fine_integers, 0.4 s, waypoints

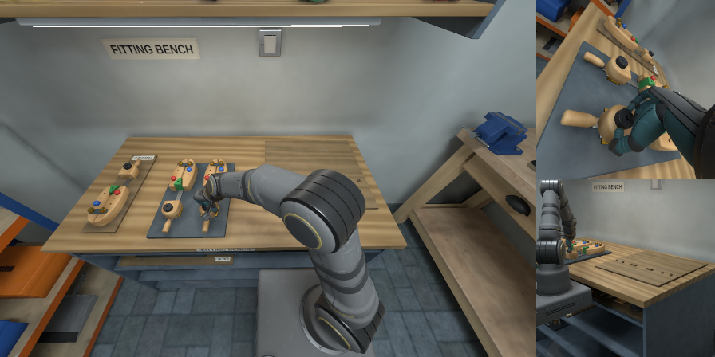R 369 377 52, 0 -1 -100, 51 86 -1, 22, tips 13 16 91, 14 63 91, 5 36 62. Base. Head 0 49. Camera 17 159 625, 65 0 -76, 0 -100 0
36913,37671,5217,8324,30283,-107,2164,1340,1561,9057,1362,6325,9135,516,3645,6203,0,0,0,10,8620

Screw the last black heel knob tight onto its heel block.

36828,37922,5306,-4524,31087,-26,2166,1295,1455,9111,1311,6312,9103,517,3626,6194,-5,12,-1,-64,8596
